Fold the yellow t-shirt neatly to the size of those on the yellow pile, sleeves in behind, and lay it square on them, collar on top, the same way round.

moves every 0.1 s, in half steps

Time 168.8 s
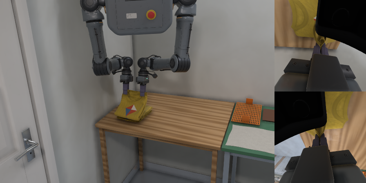C521 R503677680492598482539520590007e554607620 L475677693492598481461480410008e448608627

R508522518496500500500 L509520520497500502500
R511522519496500500500 L511522519497500502500
R508522521497500502500 L508522518497500502500
R508522518495500503500 L507522517496500500500
R507520517495500503500 L507522517496500500500
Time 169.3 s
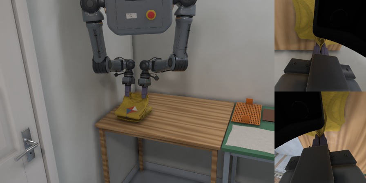C521 R505683685490597478539524589007e553607627 L477682697490597478461476411008e447608637

R507522517495500503500 L508522518495500503500
R510522517494500501500 L508522518495500503500
R509522516 L507520517494500501500
R506520515497500502500 L506520515494500501500
R507518512495500503500 L507518512497500502500
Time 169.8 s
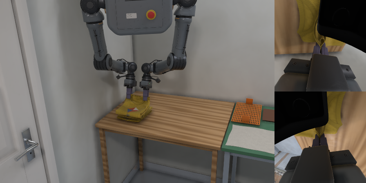C521 R508689690488595473538530588007e552607634 L479689702488595472461470413008e447606648

R505516513 L506516510497500502500
R502514508497500502500 L503514510
R504512507 L504512507498500501500
R503508505498500501500 L503508505
R502506503 L502506503498500501500
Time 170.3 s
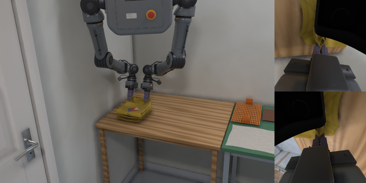C521 R509693692487594470538533587007e552607639 L480693705487595470462467413008e447605655

hold
hold
hold
hold
R501500502
R501502502 L501502502
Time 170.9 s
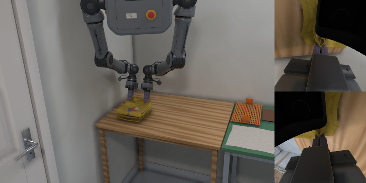C521 R509693693487594470538533587007e552607639 L480693705486594470462467414008e448605655

R502504503498500501500 L502506503498500501500
R504508507 L504508507
R503510510497500502500 L505510509497500499500
R505512509 L503512510496500500500
R502512508497500499500 L502512508497500502500
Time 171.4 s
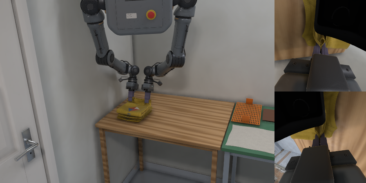C521 R510696694486593468537536586007e552607643 L481696707486593467462464414008e449603660

R503512505497500499500 L504510507
R501510506498500501500 L503510505498500501500
R503510505498500501500 L503510505
R502508503498500501500 L502506503498500501500
R501504502 L501504502
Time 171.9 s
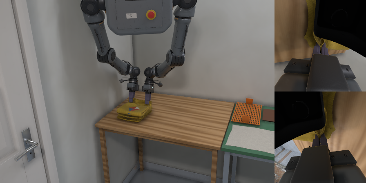C521 R510699696485593466537538585007e552606647 L482699708485593466463463415008e451601665

hold
hold
hold
hold
hold
hold
hold
hold
hold
hold
hold
R500502500
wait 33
R500500500500500500510 L500500500500500500510
hold
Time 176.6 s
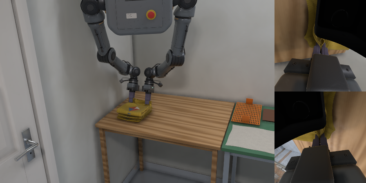C521 R510699696485593466537538585007e552606648 L482699708485593466463463415008e451601666

hold
hold
hold
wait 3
R501500502500500500504 L500500500500500500504
R502500503 L502500503
